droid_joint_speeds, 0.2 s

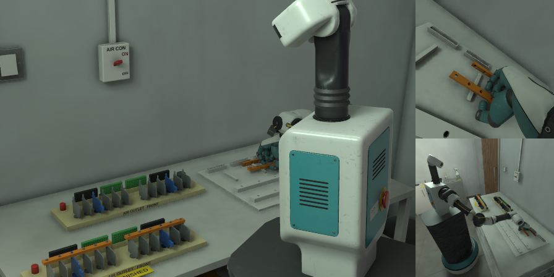R joints 20 60 60 63 -52 -2, 448 -698 9, 3 8 -100, 91 -41 0, 13, tips 17 27 106, 17 66 108, 7 43 75, -10 40 66, -21 39 59. Torso joints 278. Base. Camera -318 1040 822, 47 -81 -35, -86 -51 2

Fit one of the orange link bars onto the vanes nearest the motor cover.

[0.00, 0.00, 0.00, 0.00, 0.00, 0.00, 0.92, 0.001, 0.024, -0.001, 0.000, -0.025, 0.000, 0.000, 0.000, 0.000, 0.000, 0.000, 0.000, 0.000, 0.000, 0.000, 0.000, 0.000, 0.000, 0.00]
